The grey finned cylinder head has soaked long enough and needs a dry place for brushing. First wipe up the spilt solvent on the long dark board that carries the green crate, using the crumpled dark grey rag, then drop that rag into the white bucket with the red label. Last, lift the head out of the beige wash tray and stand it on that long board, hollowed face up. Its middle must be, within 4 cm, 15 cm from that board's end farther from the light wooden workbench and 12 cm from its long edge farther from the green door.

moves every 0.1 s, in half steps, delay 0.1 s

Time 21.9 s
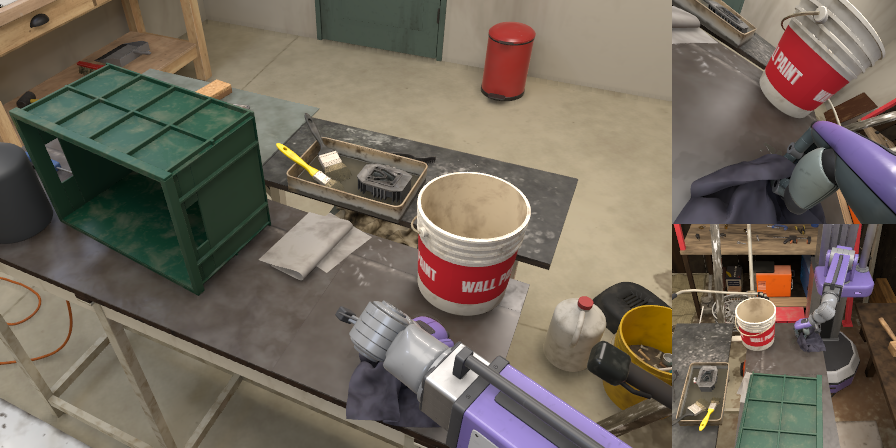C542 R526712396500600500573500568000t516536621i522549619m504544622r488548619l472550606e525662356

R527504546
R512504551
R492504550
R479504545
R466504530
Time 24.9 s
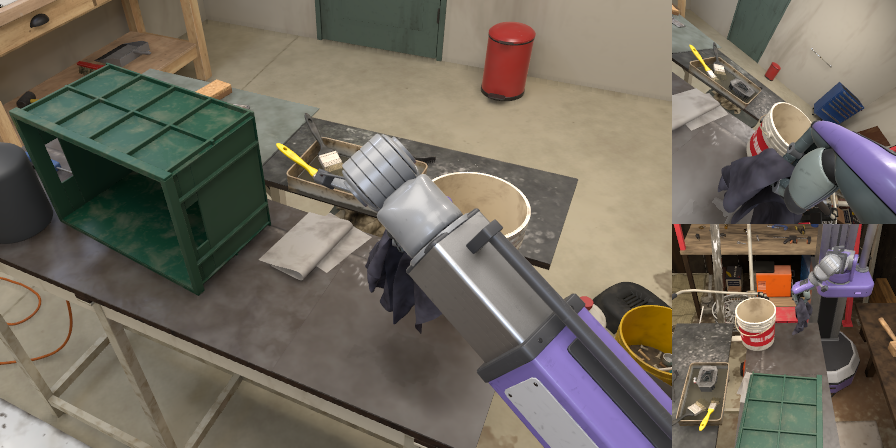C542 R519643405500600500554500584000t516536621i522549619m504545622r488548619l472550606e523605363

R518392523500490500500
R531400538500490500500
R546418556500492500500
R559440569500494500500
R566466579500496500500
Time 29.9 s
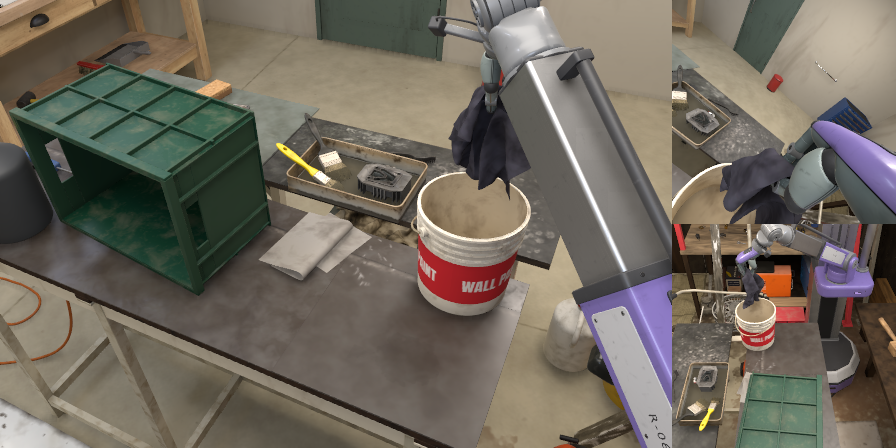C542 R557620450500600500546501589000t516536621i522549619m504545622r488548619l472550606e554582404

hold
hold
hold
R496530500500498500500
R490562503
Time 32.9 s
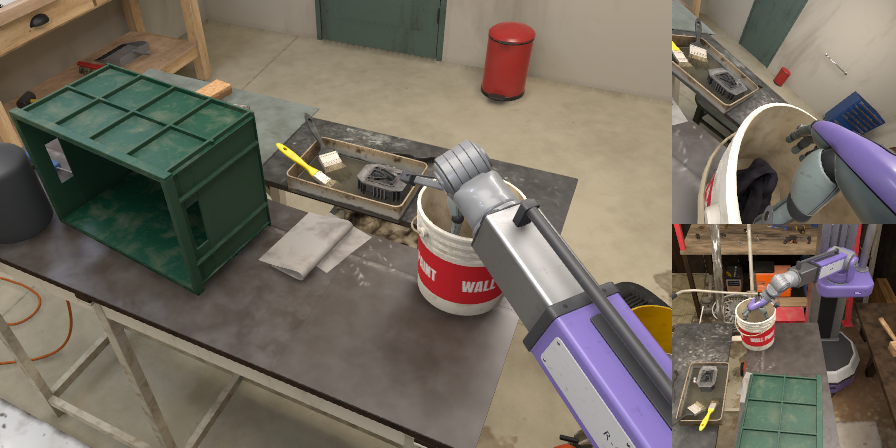C542 R549678445500600500545500589093t514482620i523618610m503614617r484608616l462592603e549634396

Rt501488490i499504496m501509493r504511491l504520480
Rt501490491i500506494m500504496r502507494l503506492
Rt501489490i501508493m500506496r501505496
Rt501487489i501508493m499506496r500505496l500502496
Rt501485487i501508493m499507495r499506495l500502498
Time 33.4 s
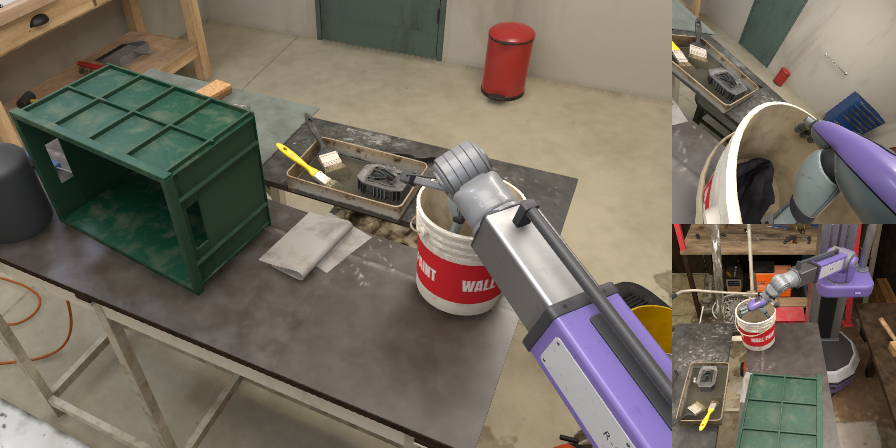C542 R549678445500600500545500589093t514472612i520627601m505628605r488628603l469623578e549634396

Rt502483485r499506495
Rt502482484i502508493m499508495r499507494
Rt502480482i502509493m498508495r499507494l500502497
Rt503479480r499508493
Rt503477478i503510492m498509494
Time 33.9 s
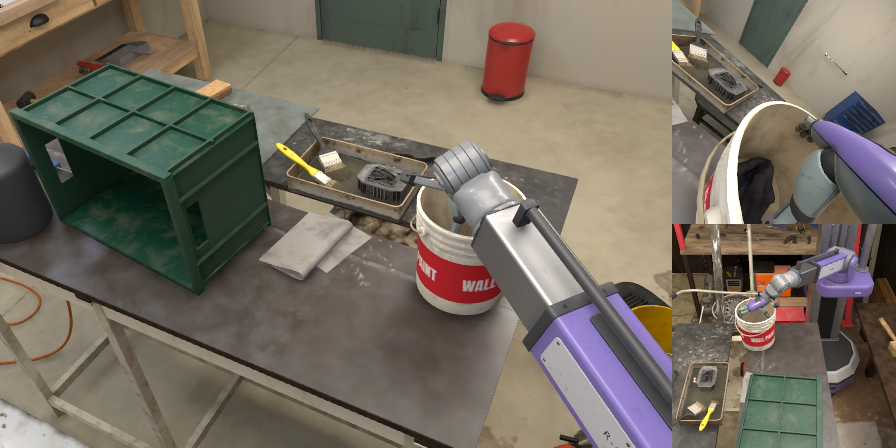C542 R549678445500600500545500589093t513473612i520628601m505629604r488629602l468624577e549634396

Rt504476476r498509492l500502497
Rt505474474i503510491m498510494
Rt506473472i504510491r498510492
Rt507472470i504511490m498511493r497510491
Rt507471468r497511491l500502497
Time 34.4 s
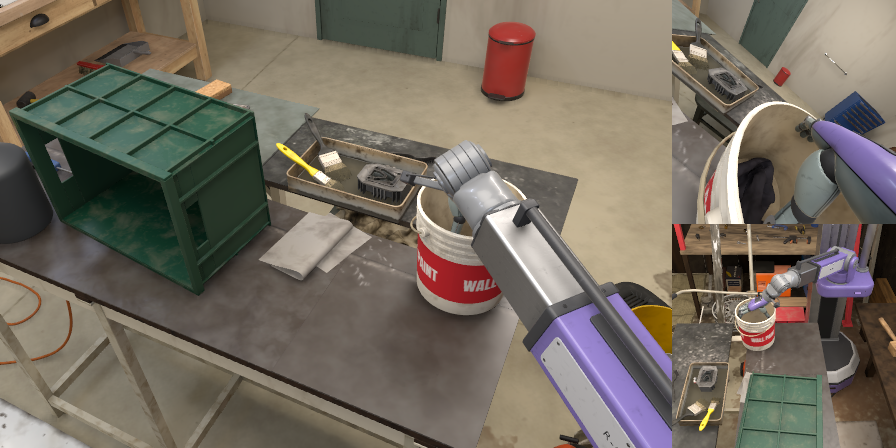C542 R549678445500600500545500589093t512473612i520628600m505629604r489630602l468624577e549634396

Rt508470466m497512493r497511490
Rt509469464i504512489m497512492r497511489
Rm497513492r496512489
Rt510469463i505513488m497513491r496512488l500501498
Rt515469463m497514491r496512488
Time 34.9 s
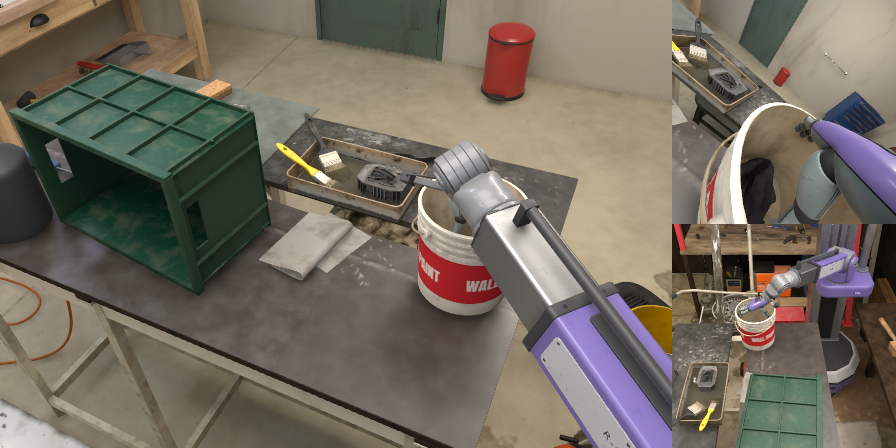C542 R549678445500600500545500589093t506473611i520628601m505630604r488630601l468625574e549634396

Rt518469463i505514487m496514490r496512488l500499501
Rt521468464r497512488l501499502
Ri506515486m496515489r497513488l501499502
R500490498r497513487
R500474498t513468463
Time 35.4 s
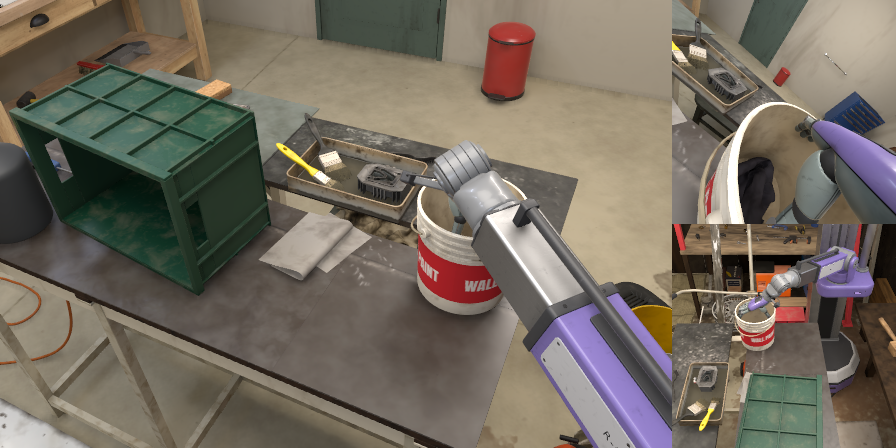C542 R549678445500600500545500589093t512473613i521629600m504630604r488631601l468624576e549633396

R500460500t513468462i505515485m496515488r496514486
R502456500m496516488r495514486
R502464498r495514485
R500478498t513467462i505515484m496516487r495514485
Rt513467462
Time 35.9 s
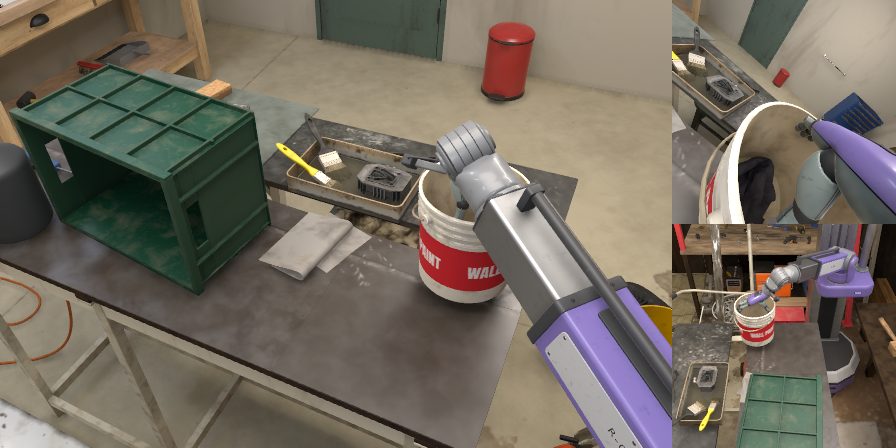C542 R549669445500600500545500589093t510474613i521629600m504631604r488631600l468624576e549626396

Rt513467463
Ri506515484
hold
Rt512467462r494514485
Rt512467463m495516487
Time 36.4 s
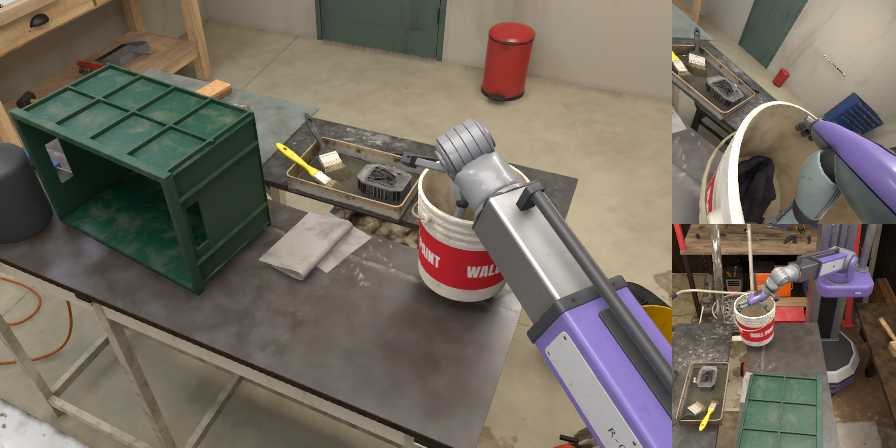C542 R548669445500600500545500589093t510475614i521630599m504631603r488632600l468624576e549626396

Ri506515484
hold
Ri506515484
Rr494514485
hold
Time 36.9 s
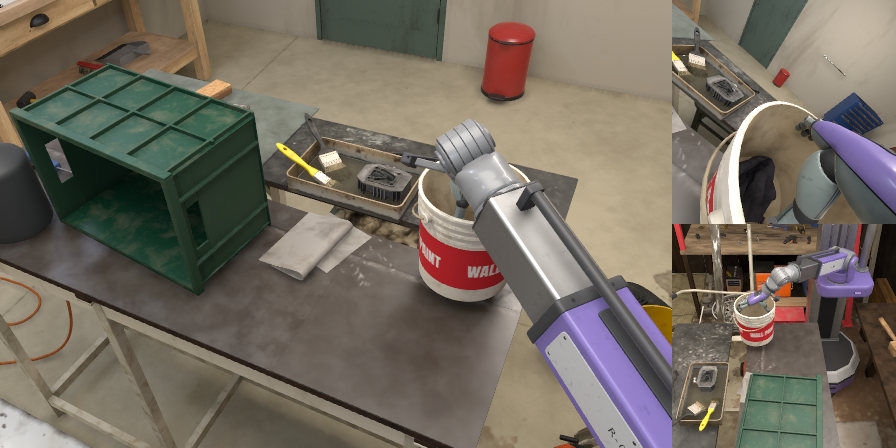C542 R548669445500600500545500589093t509475614i521630599m504632603r488632599l468624576e549626396

Ri506515483
Rt515466462m496516487
Ri507515483r494514485
Rt515466463i507515484
Rt512466462
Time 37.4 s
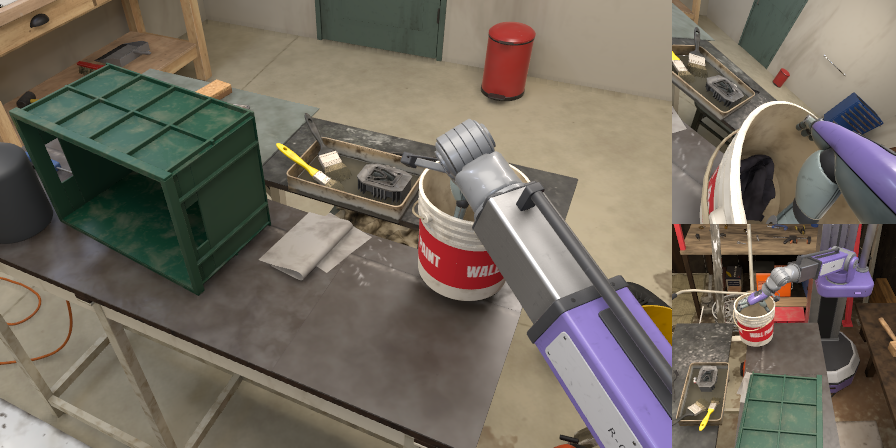C542 R548669445500600500545500589093t511476615i521631598m504632602r488633599l468624576e549626396

Rt511465462r493513485
Rt511465462
Ri507514485
Rt511465462m496515488r493513486
Rt511465462
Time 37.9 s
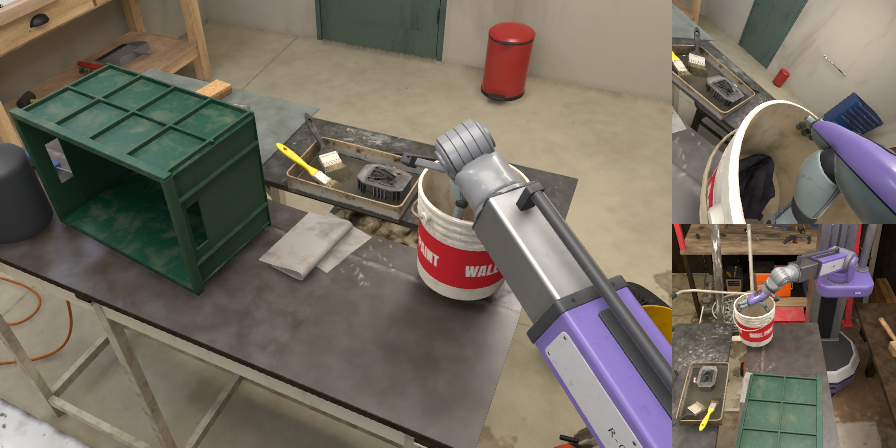C542 R548669445500600500545500589093t513476615i521631598m504633602r488633599l468624576e549626396

Rm496515489
Ri508513486
hold
Rm495514489
R508498507r493512486
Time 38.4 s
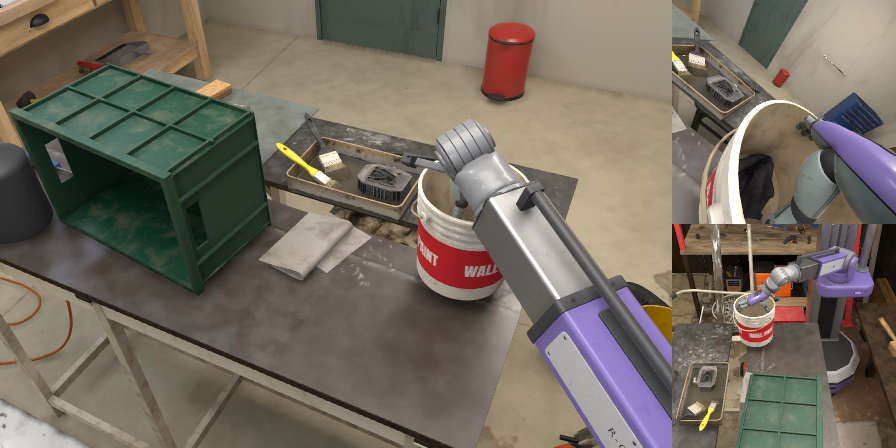C542 R548669445500600500545500589093t513476615i521632598m504633603r488633599l468624576e549626396

R522496528
R538496553i508512487
R553496574t510465462
R562496585r493512487
R563494589r493512488
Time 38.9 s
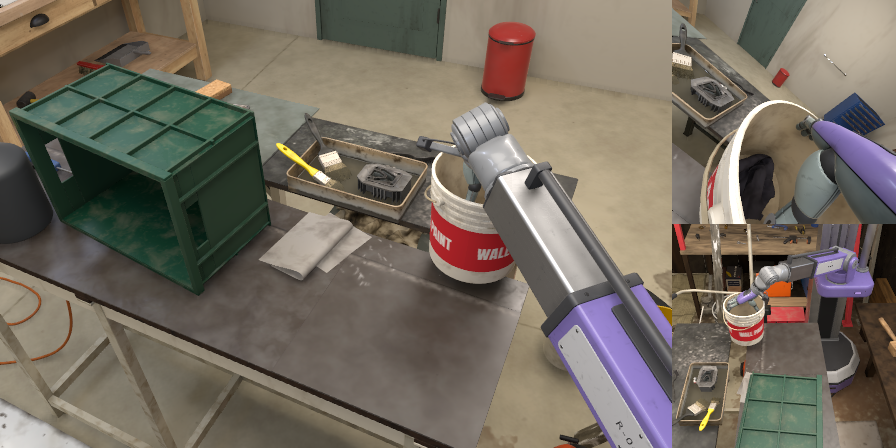C542 R557669458500600499545501589093t513476615i521631598m504633603r488633598l468624576e554626406

R563494589m495513489
R563494589502500498500i508512488
R562494587r492512487
R562494587t510465462i508511488r492512487
R562498585t510465462m497513490
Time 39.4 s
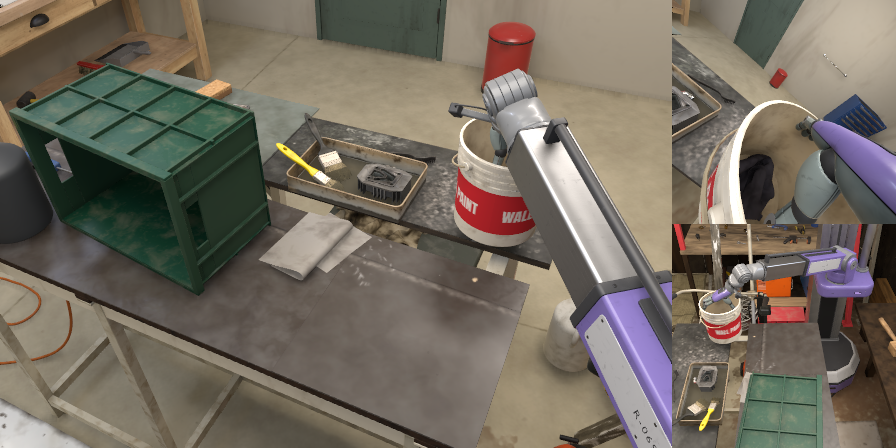C542 R573669481500600499545501589093t512476615i521631599m503633603r488633599l468624576e568625429

R554512576
R544526559r492512487
R526540534
R509546513
R500544500t509465462m498513490
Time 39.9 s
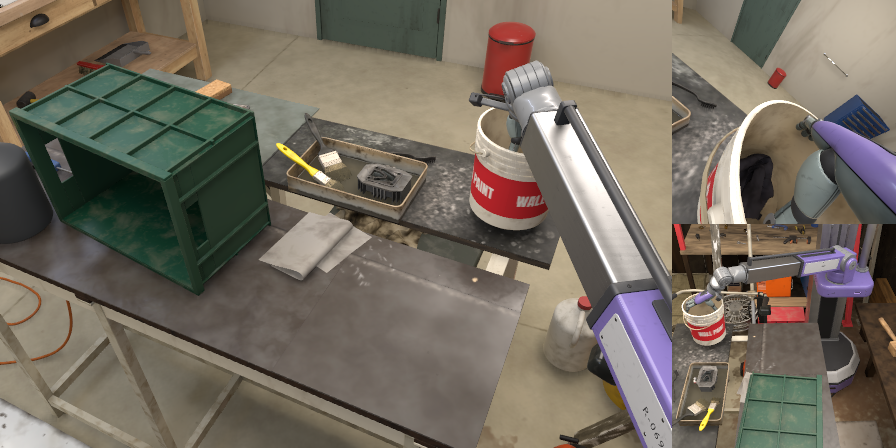C542 R584677497500600499545500589093t513476615i521631598m503633603r488633599l468624576e578631446

R500536496i509511489
R500518496
hold
Rt509465462
Ri508510489m498512490r490511487
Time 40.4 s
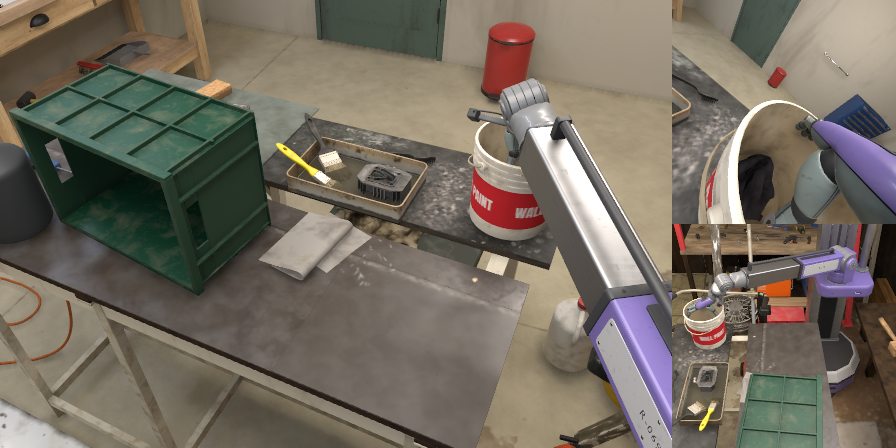C542 R584682497501600500545500589093t513476615i522631598m504633603r489633599l468624576e578636446

Rt509465462
Ri507510489
hold
Rt509466462r490512488
hold
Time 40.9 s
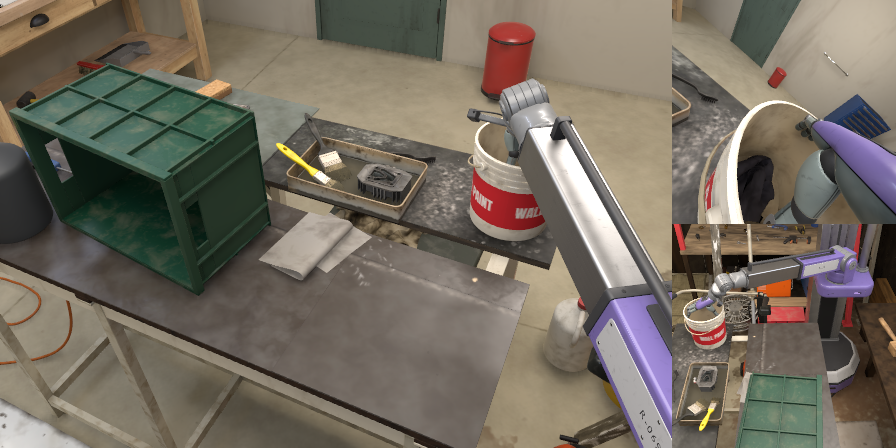C542 R584682497501600500545500589093t513475614i522630598m503632603r488632599l468624576e578636445

Ri507511490r489512488
Rm499514490
Rt509466463
Ri507512489
hold
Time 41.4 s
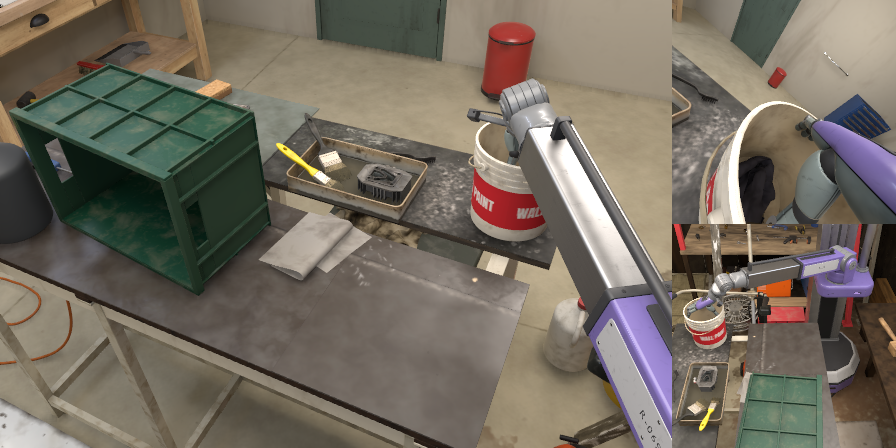C542 R584682497500600500545500589093t510475614i521630599m503632603r488632599l468624576e578636445

Rt509466463r489512487
Rm500514489
Rt509466463
Ri507512488r488513487
hold
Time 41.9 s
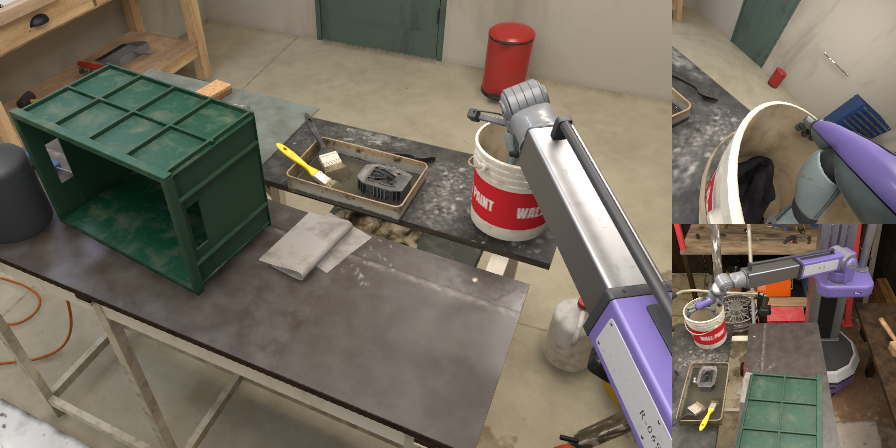C542 R584682497500600500545500589093t511475614i521630600m503632603r488632599l468624576e578636445

Rm501514489
hold
Rr488513485
hold
Ri506512487
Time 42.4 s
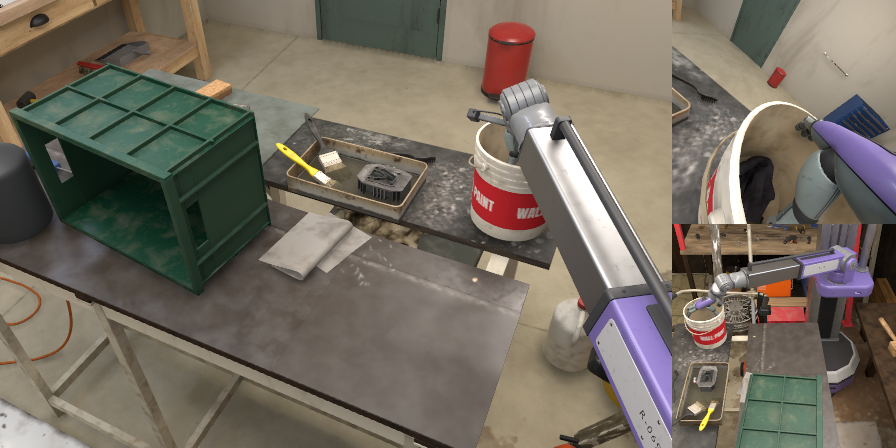C542 R584682497501600500545500589093t510475614i521630600m503632603r488632600l468624576e578636445

Rr487513485
Rm502514489
Rt509472474i505509491m502511492r490508492l500499501
Rt508491497i501499502m501499502r497497503l501497504
R500498498t506503502i500493507m501493507r499491508l502495507
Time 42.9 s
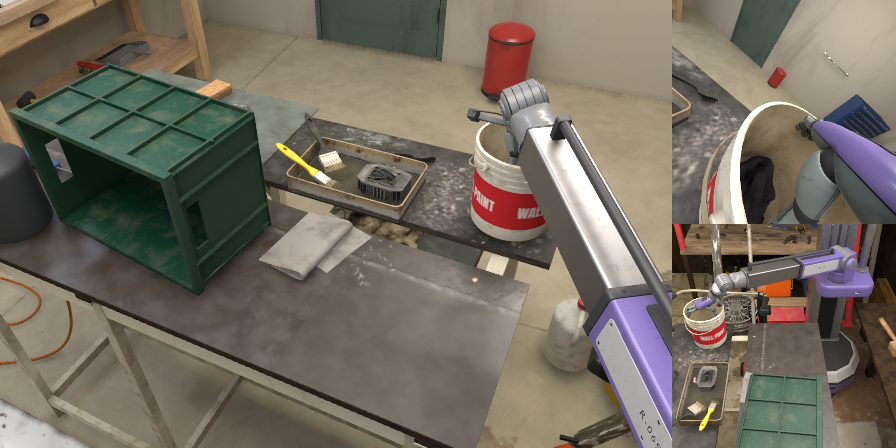C542 R585682497501600500545499589093t512475615i521630599m503631603r488631601l468623578e578636445

Rt503508504i500489510m501490509r499488510l502493509
Rt500511505i500488510m500488510r501487509l502493508
R500496498i500488508m500488508r501488508l502492508
R500492498t500503501i500489507m500489507r500492506l501491508
R500472498t500497500i500494504m500495504r500496503l501491507
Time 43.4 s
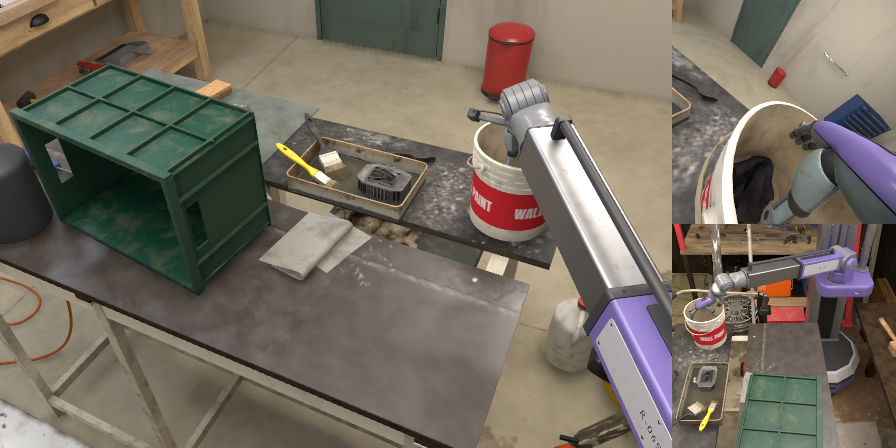C542 R584682497500600500545500589093t515484620i521612614m504614617r488613615l472611591e578636445

R500444498t500489495i500496503m500496503r500496502l500496503
R500414498t500496498i500497501m500498500l500497502
R498398498500502500500t500494496i500499500m500499500r500499501l500500501
R484394503504500506500t500501499i500499501m500498501r500499501l500499501
R463404511511498513500t500504501
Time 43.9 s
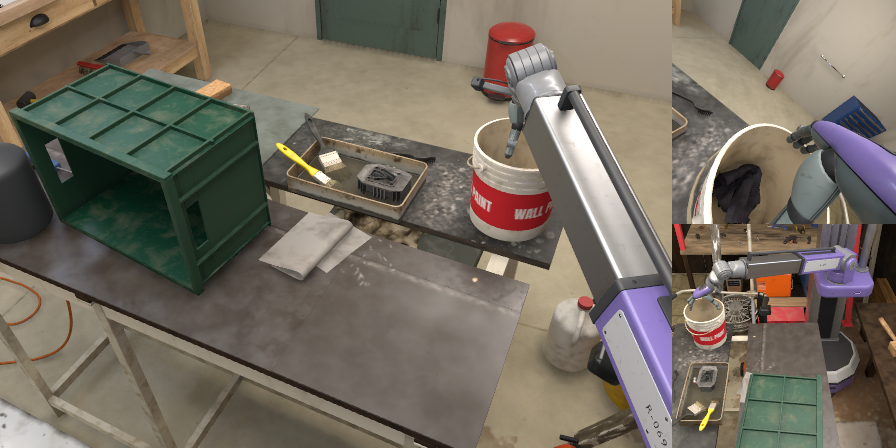C542 R583661497499600501545500589093t515477616i521608616m504610620r488610617l472606596e577618446

R436432521518498521500t500505501
R414466530522496528500t500505502
R401490535526496532500t500506502i500499500
R399498535528496532500t500514504i500493502m500496501
R397502534530496532500t500501500i500500499m500501500
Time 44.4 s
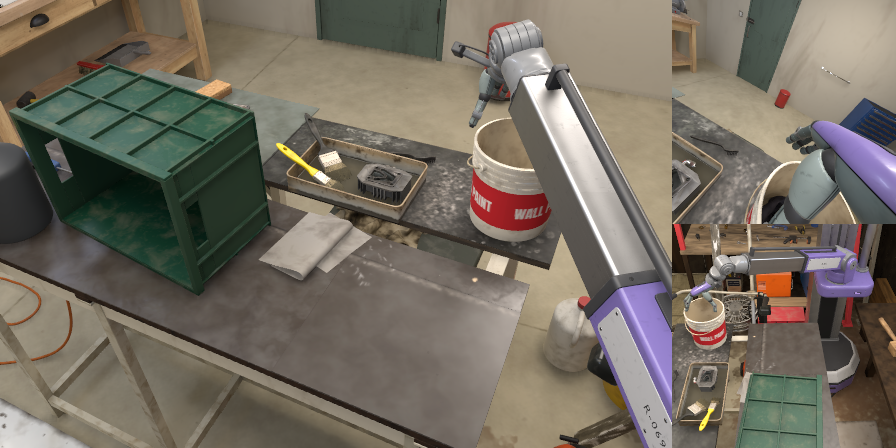C542 R564652505478596517544494590093t515486619i521607617m504609621r488609618l472605596e571613446

R399506535528496534500r500501499
R401520533526496532500t500496500i500504499m500502500
R407538533524496528500t500499500
R420564528518498521500
R436582521513498515500r500499500
